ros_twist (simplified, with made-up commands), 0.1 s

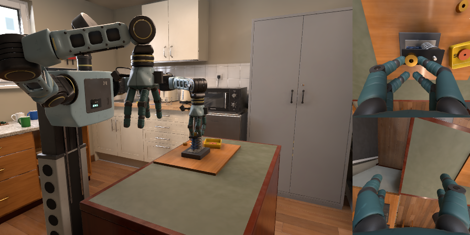R 481 -338 1144, 0 0 -100, 0 100 0, 112, tips 19 -66 131, 19 66 131, -19 66 131, -19 -66 131. L 538 141 991, 0 0 -100, 22 98 0, 20, tips 19 18 132, 19 -18 132, -19 -11 131, -19 11 131. Base. Camera 730 -905 1253, -27 95 -18, 96 27 -1

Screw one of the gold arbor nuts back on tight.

right_twist: {linear: {x: 0.000, y: 0.000, z: 0.000}, angular: {x: 0.00, y: 0.00, z: 0.00}}
right_gripper: {position: 0.112}
right_thumb: {thumb_x: 0.000, thumb_y: 0.000, thumb_z: 0.000}
right_index: {index_x: 0.000, index_y: 0.000, index_z: 0.000}
right_middle: {middle_x: 0.000, middle_y: 0.000, middle_z: 0.000}
right_ring: {ring_x: 0.000, ring_y: 0.000, ring_z: 0.000}
left_twist: {linear: {x: -0.017, y: -0.035, z: -0.004}, angular: {x: 0.00, y: 0.01, z: -1.88}}
left_gripper: {position: 0.002}
left_thumb: {thumb_x: 0.000, thumb_y: -0.093, thumb_z: -0.054}
left_index: {index_x: 0.000, index_y: 0.113, index_z: -0.098}
left_middle: {middle_x: 0.000, middle_y: 0.120, middle_z: -0.093}
left_ring: {ring_x: 0.000, ring_y: -0.110, ring_z: -0.093}
cmd_vel: {linear: {x: 0.000, y: 0.000}, angular: {z: 0.00}}
